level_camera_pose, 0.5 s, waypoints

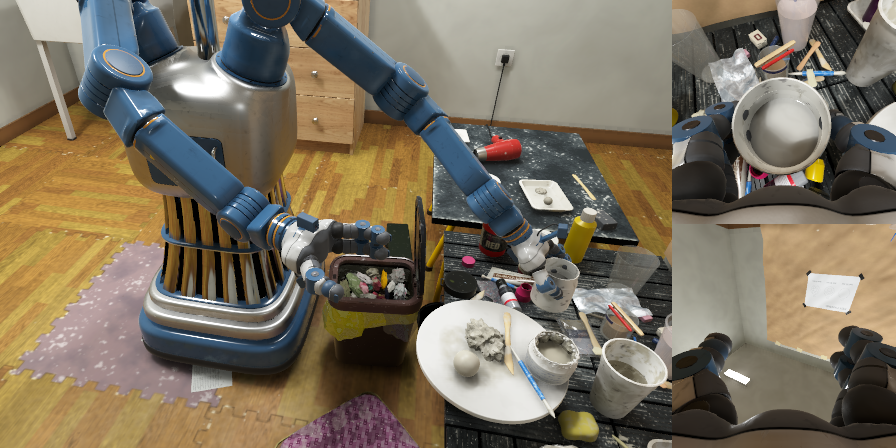R 33 437 499, 82 0 -57, 57 0 82, 100, tips 0 -62 116, 15 61 117, -15 61 118. L 472 652 715, 69 65 -33, -43 0 -90, 67, tips 0 46 116, 15 -43 117, -16 -46 117. Camera 777, 1 59 81, 100 -1 0
R508609375582500443557500582100t500500500i500500500m500500500 L618663429569565467457500410067t500500500i500500500m500500500

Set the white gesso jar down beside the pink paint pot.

Rm501500499 L618667429569565467457500410053t500475493i498518496m505523495
